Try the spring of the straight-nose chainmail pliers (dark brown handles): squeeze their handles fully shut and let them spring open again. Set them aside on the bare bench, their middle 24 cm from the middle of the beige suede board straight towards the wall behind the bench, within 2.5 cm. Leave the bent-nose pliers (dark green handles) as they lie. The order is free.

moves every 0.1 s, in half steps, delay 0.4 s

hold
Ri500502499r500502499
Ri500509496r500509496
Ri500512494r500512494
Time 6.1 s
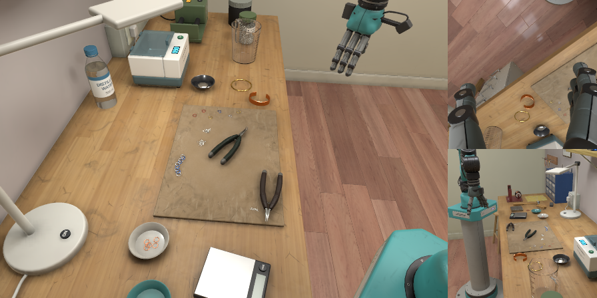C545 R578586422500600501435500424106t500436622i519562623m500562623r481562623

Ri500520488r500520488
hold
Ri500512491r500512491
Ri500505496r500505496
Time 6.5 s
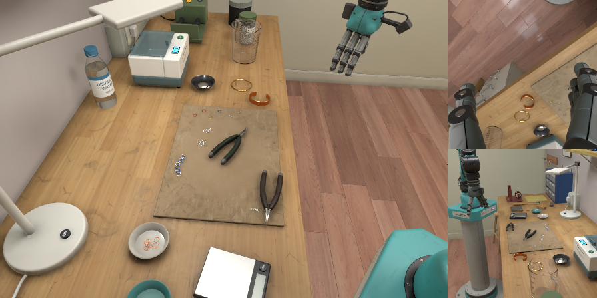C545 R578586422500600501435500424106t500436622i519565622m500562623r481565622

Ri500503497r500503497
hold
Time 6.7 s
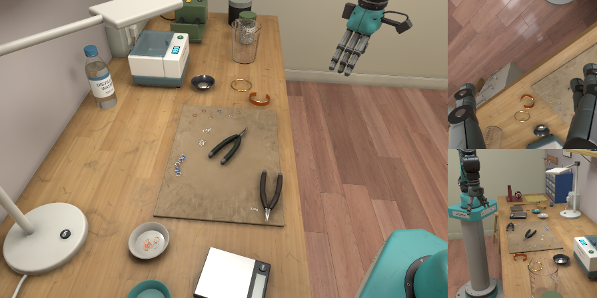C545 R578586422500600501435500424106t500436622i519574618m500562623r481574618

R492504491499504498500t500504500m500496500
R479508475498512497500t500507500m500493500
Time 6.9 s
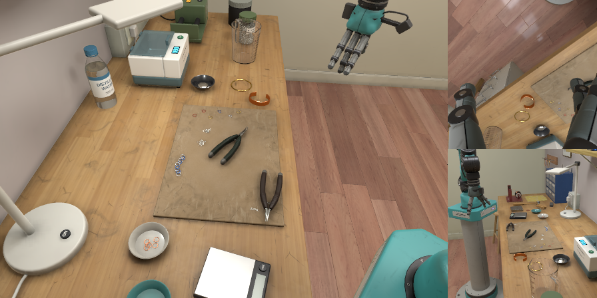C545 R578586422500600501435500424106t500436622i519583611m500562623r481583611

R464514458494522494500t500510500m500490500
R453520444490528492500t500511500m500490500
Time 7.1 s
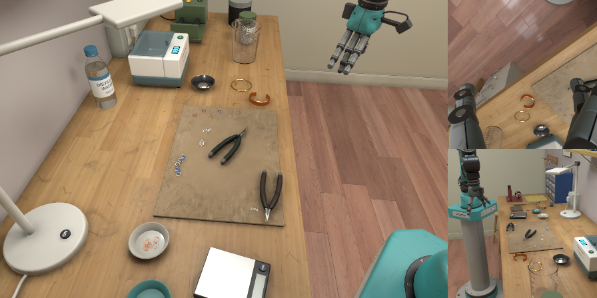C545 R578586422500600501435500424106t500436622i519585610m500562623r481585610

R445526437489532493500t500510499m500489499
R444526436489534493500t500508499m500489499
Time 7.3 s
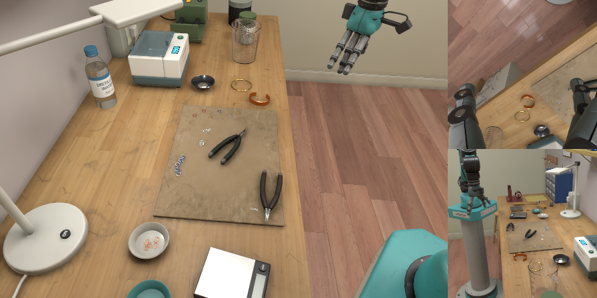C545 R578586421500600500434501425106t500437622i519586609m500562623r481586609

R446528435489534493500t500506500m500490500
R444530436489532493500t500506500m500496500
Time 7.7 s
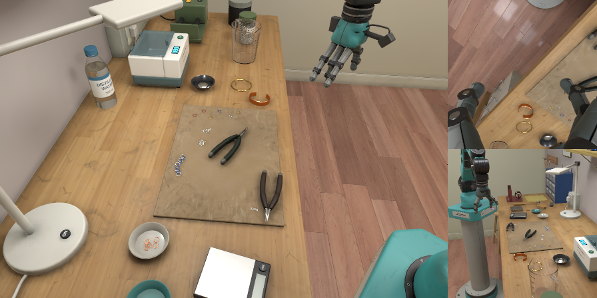C545 R568590410505600494421500439086t500448622i519586608m500549624r481586608

R448534438486534496500t500507500i500498502m500481498r500498502
R448536438486534496500t500498500i500501500m500499500r500501500
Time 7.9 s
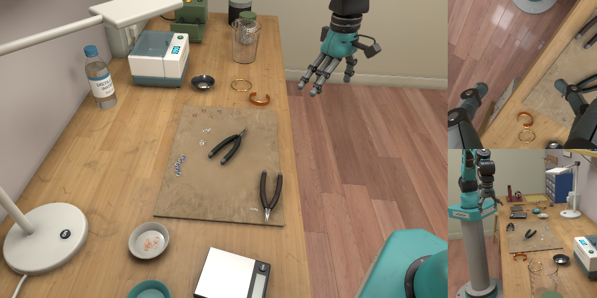C545 R562593402507599489414500450076t500452622i519586608m500543623r481586608

R449542440487534498500t500501499
R450544441486534499500t500502500i500500499m500501501r500500499
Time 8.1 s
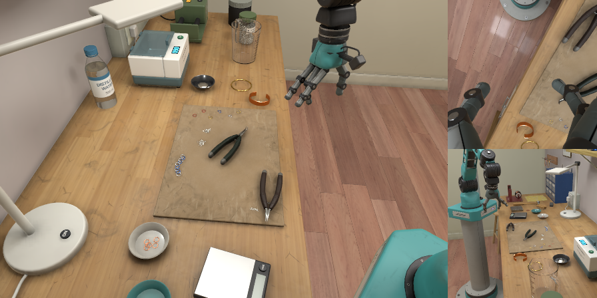C545 R556597395508598484408501461071t500455622i519586608m500541623r481586608

R453546444486534499500m500504500
R457550446487534501500t500503500i500501499r500501499
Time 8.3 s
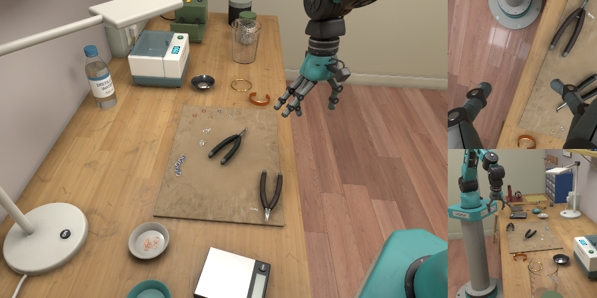C545 R550601388507597478404500473065t500456622i519586609m500537623r481586609

R462548455489530502500i500502498r500502498
R470544464489524502500i500502498r500502498
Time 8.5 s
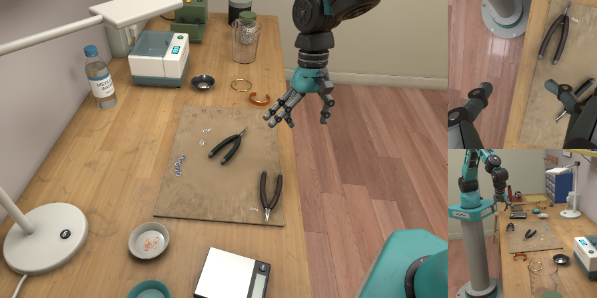C545 R545605381504596473401500485063t500457622i519587608m500535623r481587608

R479534475492518502500i500503497r500503497
R486524485497512502500
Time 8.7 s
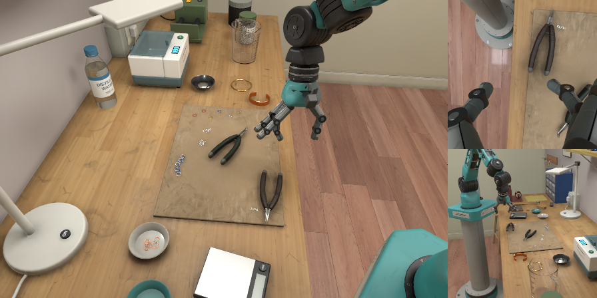C545 R539610375501595467400501498062t500458622i519584610m500535623r481584610

R493514492498508501500
R498506497
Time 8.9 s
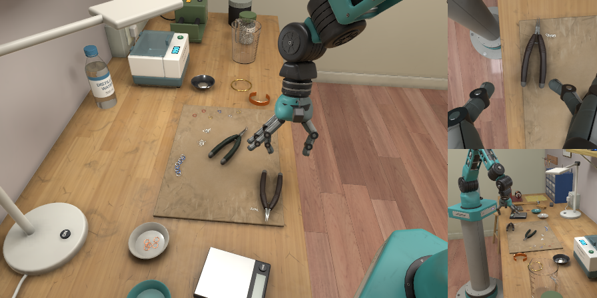C545 R535616369497593464400500510064t500459622i519584611m500538623r481584611

hold
hold
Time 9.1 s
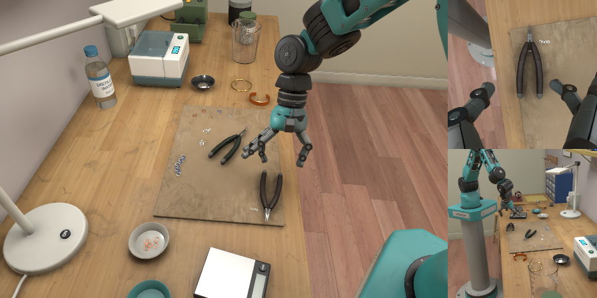C545 R532620366494592461401500517064t500460622i519583611m500538623r481583611

R501504502
R497520502
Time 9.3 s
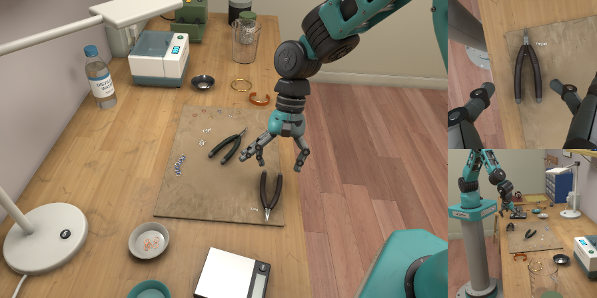C545 R531622365492591460402500520064t500460622i519583611m500538623r481583611

R493538504
R492548502
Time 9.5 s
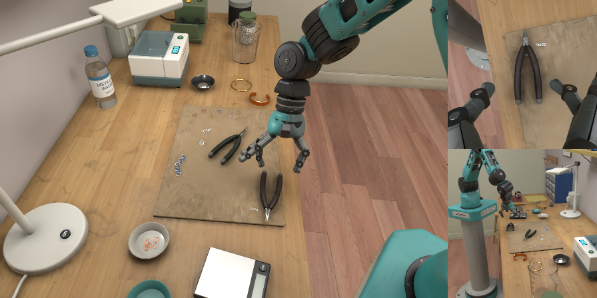C545 R531622365492591460402500520064t500460622i519583611m500538623r481583611

R494548501
R498538501
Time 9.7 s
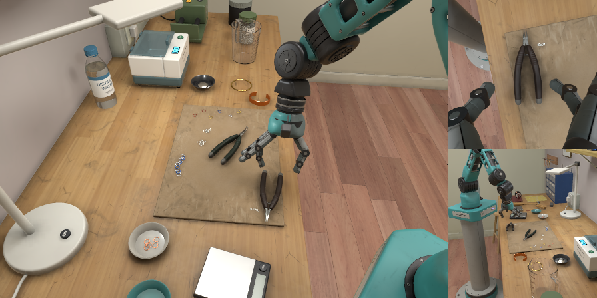C545 R532622365492591460402500520064t500460622i519583611m500538623r481583611

R498526501
R500512500500502500500
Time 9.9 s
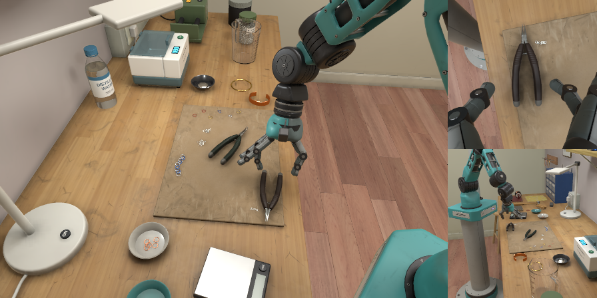C545 R531626366492591460402500520064t500460622i519583611m500538623r481583611

hold
R500500500
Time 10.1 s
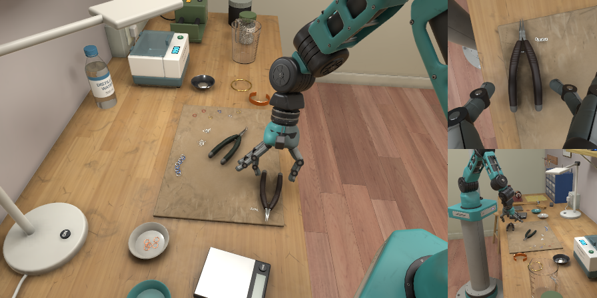C545 R530631366492591460402500520064t500460622i519583611m500538623r481583611

hold
R500502500
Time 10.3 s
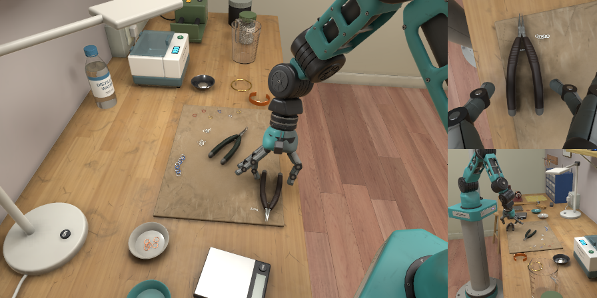C545 R530634366492591460402500520064t500460622i519583611m500538623r481583611

R500510500
R500520500
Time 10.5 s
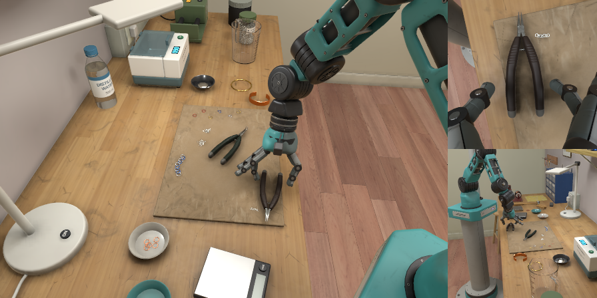C545 R530635366492591460402500521064t500460622i519583611m500538623r481583611

R498524501
R498522501
R500518500
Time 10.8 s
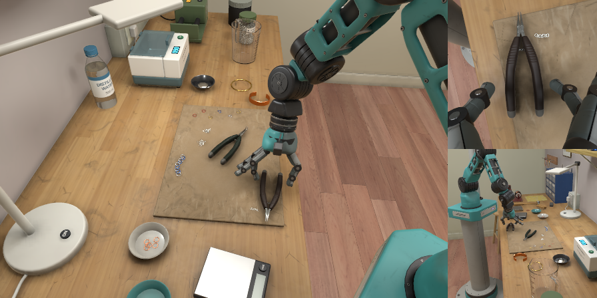C545 R530635366492591460402500521064t500460622i519583611m500538623r481583611

R500512500
R500506500
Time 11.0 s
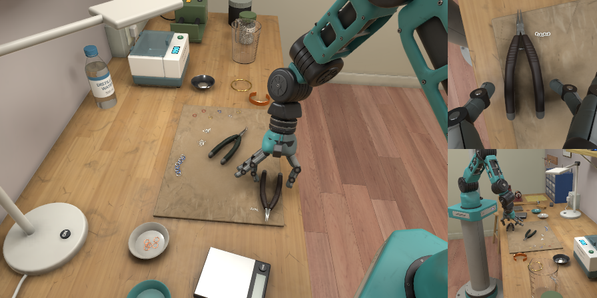C545 R530637366492591460402500521064t500460622i519583611m500538623r481583611

hold
Ri500503497m500498500r500503497
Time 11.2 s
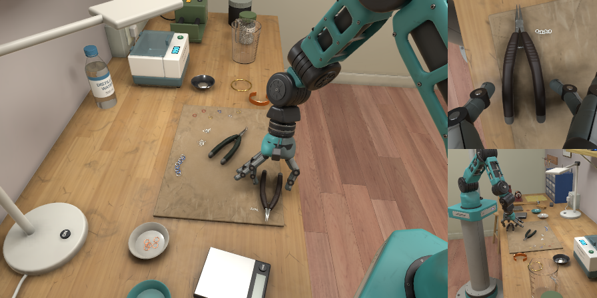C545 R530640366492591460402500521064t500460622i519583611m500538623r481583611

Rt500504500m500495500
Rt500507500m500491500
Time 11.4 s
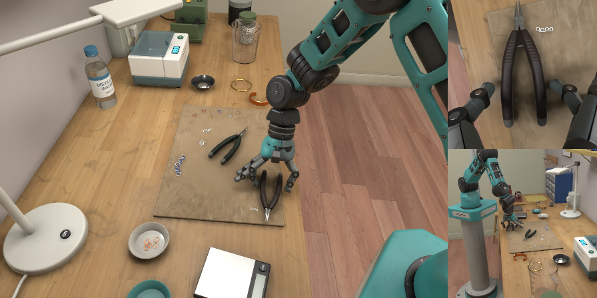C545 R530641366492591460402500521064t500460622i519583611m500538623r481583611

Rt500510500m500489500
Rm500488500
Rt500507500m500488500
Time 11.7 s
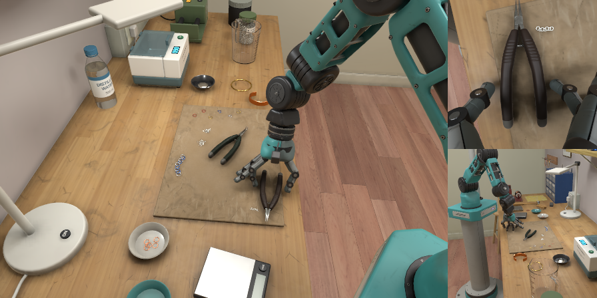C545 R530641366492591460402500521064t500460622i519583611m500538623r481583611

Rt500505499i500503497m500491498r500503497
Rt500519495i500501499m500474490r500501499
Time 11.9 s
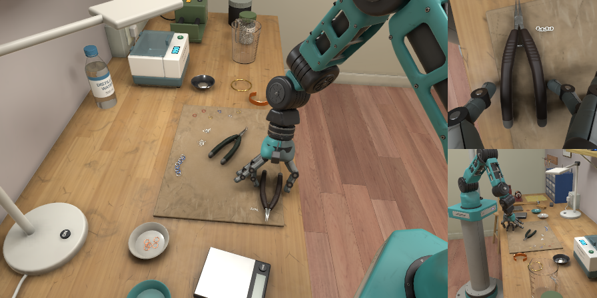C545 R530641366492591460402500521057t500462622i519583611m500534623r481583611

Rt500531488i500498501m500460477r500498501
Rt500534485i500496503m500457472r500496503
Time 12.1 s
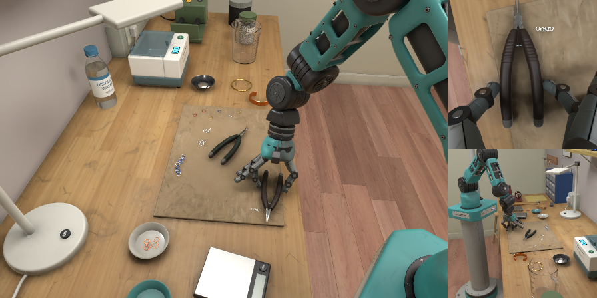C545 R530641366492591460402500521047t500467622i519583611m500528623r481583611

Rt500537483i500496503m500454470r500496503
R500496500i500497502r500497502
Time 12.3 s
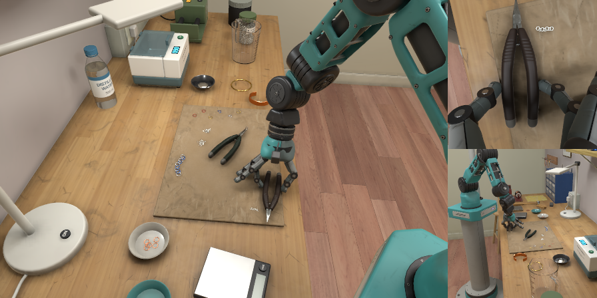C545 R530641366492591460402500521041t500469622i519583611m500524623r481583611

R500490500t500535484
R500480500
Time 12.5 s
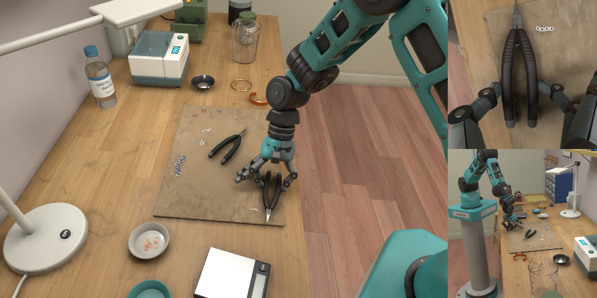C545 R530641366492591460402500521037t500470621i519581613m500522622r481581613

R500474500i500501499m500454469r500501499
R500468500
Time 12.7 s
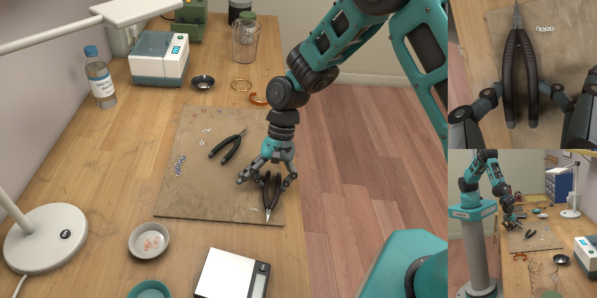C545 R530641366492591460402500521036t500472621i519577616m500523622r481577616

R500470500
R500480500
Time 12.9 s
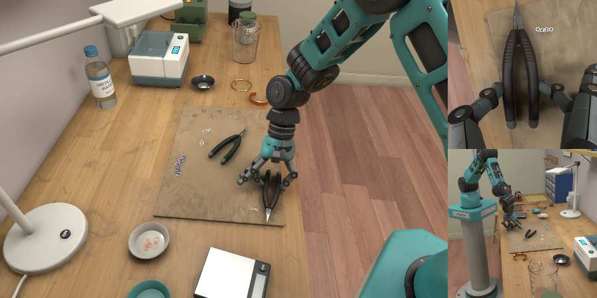C545 R530640366492591460402500521036t500472621i519574618m500523622r481574618

hold
hold
